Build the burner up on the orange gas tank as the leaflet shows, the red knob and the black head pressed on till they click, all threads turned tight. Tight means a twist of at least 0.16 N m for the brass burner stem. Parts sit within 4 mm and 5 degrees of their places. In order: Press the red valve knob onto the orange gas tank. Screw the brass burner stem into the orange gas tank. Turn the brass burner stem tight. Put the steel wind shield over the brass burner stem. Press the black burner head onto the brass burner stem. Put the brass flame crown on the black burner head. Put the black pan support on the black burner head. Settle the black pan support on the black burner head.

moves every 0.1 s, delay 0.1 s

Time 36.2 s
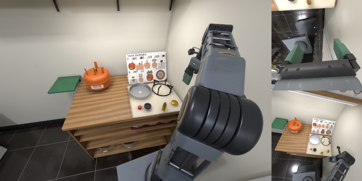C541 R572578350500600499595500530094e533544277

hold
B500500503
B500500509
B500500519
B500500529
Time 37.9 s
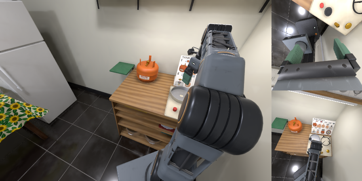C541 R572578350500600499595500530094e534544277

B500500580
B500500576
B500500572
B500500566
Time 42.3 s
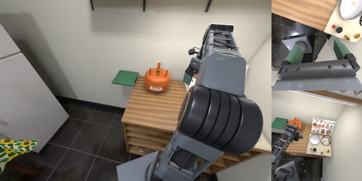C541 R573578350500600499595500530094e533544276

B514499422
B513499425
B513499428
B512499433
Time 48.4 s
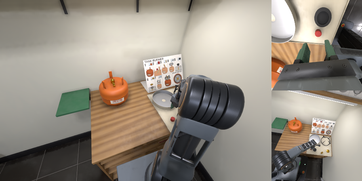C541 R567643354499600500555500417046e537547288

R500531500500517500500
R500527499500513500500
R500521500500508500500
R500511500
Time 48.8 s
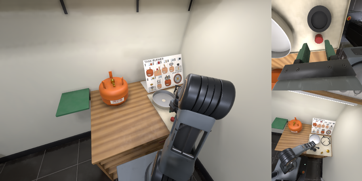C541 R567655354500600500536500407046e541549295

R500503500500501500500
hold
hold
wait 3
R500509497
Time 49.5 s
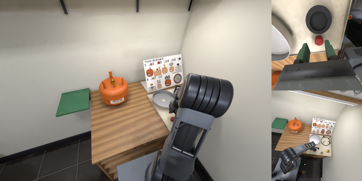C541 R567657354500600500534500406046e541550297

R500518494
R500522494
R500519497
R500512499
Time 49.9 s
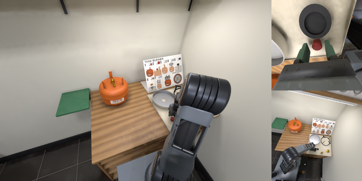C541 R567664352499600500534500406046e543551299

hold
hold
R500499500500500499471
hold
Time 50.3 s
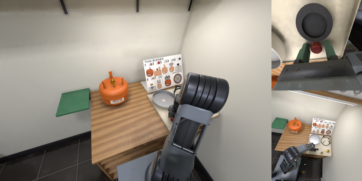C541 R567666352500600500534500406046e544552301

hold
hold
hold
hold
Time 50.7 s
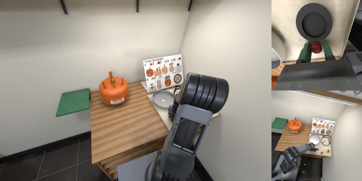C541 R567666352500600500534500406033e543552301

hold
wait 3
R500499500
R500495500e500495500
R500489500e500488500
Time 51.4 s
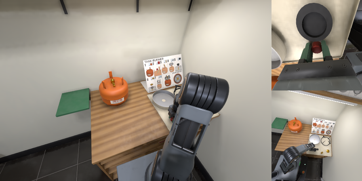C541 R567665352500600500534500406029e543552301

R500484500e501483501
R500479500e500479499
R500474500e499477497
R500474500e499477496
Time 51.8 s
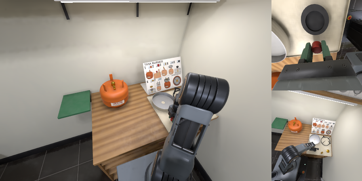C541 R567665352500600500534500406029e543553301

R500477500e499478498
R500479500e500479499
R500480500e500479500
R500480500e500480500
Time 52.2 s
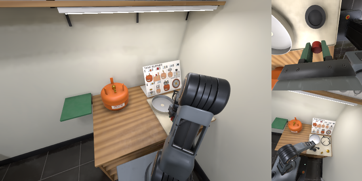C541 R567664352500600500534500406029e543552300

R500481500e501480501
R500480500e500479501
R500480500e500479500
R500479500e500479499
